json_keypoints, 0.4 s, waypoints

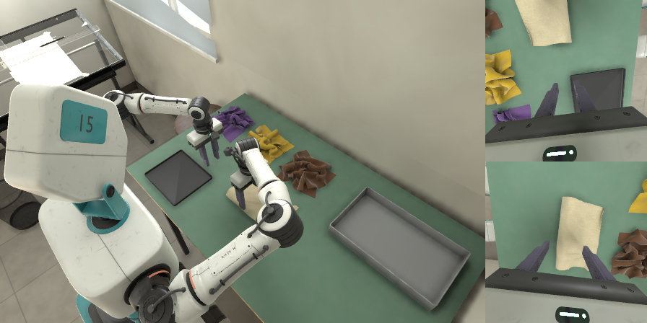R 478 -48 92, 0 0 -100, 100 1 0, 86. L 481 187 113, 0 0 -100, -100 -1 0, 40. Base. Camera 82 -532 1025, 40 52 -76, 74 -67 -7
{"right": {"points": [477.3, -47.4, 212.3, 424.6, -48.2, 92.2, 530.5, -47.4, 92.4]}, "left": {"points": [480.1, 186.4, 232.6, 450.9, 186.5, 112.5, 510.4, 186.9, 112.7]}, "base": [0.0, 0.0, 0.000]}

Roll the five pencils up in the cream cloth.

{"right": {"points": [477.8, -47.2, 204.6, 424.8, -48.0, 84.5, 531.0, -47.2, 84.6]}, "left": {"points": [480.2, 186.2, 232.4, 450.9, 186.4, 112.2, 510.4, 186.7, 112.5]}, "base": [-0.1, 0.0, 0.000]}
